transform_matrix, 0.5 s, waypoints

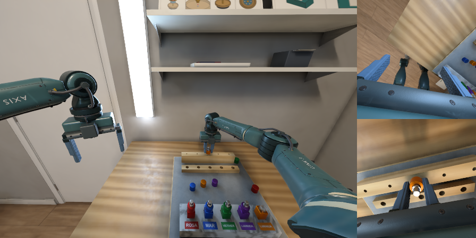R 569 -438 92, 0 0 -100, -41 -91 0, 27. L 492 62 304, 0 0 -100, 0 -100 0, 110. Base. Camera 114 -38 551, 84 -37 -40, -41 -91 0
right matrix: 0.910 -0.414 -0.001 0.569 -0.414 -0.910 -0.005 -0.438 0.001 0.004 -1.000 0.092; gripper: 0.027
left matrix: 1.000 0.000 0.000 0.492 0.000 -1.000 0.000 0.062 0.000 0.000 -1.000 0.304; gripper: 0.110
base: 0.000 0.000 0.000

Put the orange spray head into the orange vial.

right matrix: 0.910 -0.415 0.000 0.530 -0.415 -0.910 -0.004 -0.436 0.001 0.004 -1.000 0.159; gripper: 0.021
left matrix: 1.000 0.000 0.000 0.492 0.000 -1.000 0.000 0.062 0.000 0.000 -1.000 0.305
